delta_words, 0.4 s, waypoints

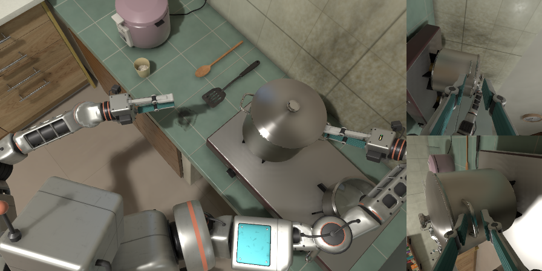R 448 897 335, -73 52 45, 49 85 -19, 27. L -79 891 435, 98 0 20, 0 -100 0, 32. Camera 1195, 4 94 34, 100 -4 0

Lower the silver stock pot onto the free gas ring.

R right 20 up 30 near 20 tipaway 5 cw 9 tipright 2 L down 1 away 1 tipaway 0
